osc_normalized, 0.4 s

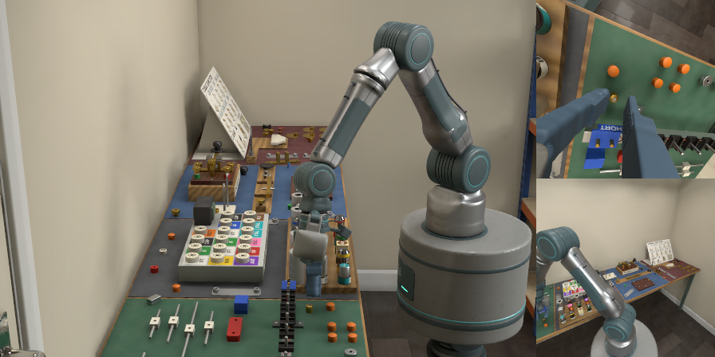R 466 326 820, 4 23 -97, 15 96 23, 26. Base. Camera 744 1912 1626, -11 -94 -32, -99 12 -1

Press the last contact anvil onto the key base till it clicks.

[0.035, 0.001, -0.197, -0.015, 0.003, 0.000, 0.43, 0.000, 0.000, 0.000]
